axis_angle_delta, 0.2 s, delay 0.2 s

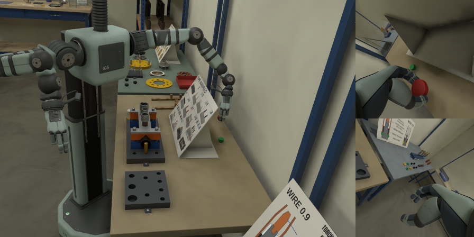R 408 -428 250, 0 0 -100, 90 -43 0, 40, tips 13 13 105, 20 66 106, 6 65 105, -9 34 55. L 479 457 79, -4 8 -100, -55 83 9, 35, tips 12 -14 104, 20 -62 105, 5 -62 105, -8 -36 47. Base. Camera 1191 -842 808, -54 70 -46, 76 65 8

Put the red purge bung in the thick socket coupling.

right position: 0.0 0.0 0.0; thumb: 0.0 0.0 0.0; index: 0.0 0.0 0.0; middle: 0.0 0.0 0.0; ring: 0.0 0.0 -0.1
left position: -0.2 -0.3 9.7; rotation: -0.22 0.93 -0.29 0.2; gripper: 2.0; thumb: 0.1 -1.2 -0.2; index: -0.1 0.7 -0.1; middle: 0.0 0.6 -0.1; ring: 0.0 0.1 0.1
base: 0.0 0.0 0.0
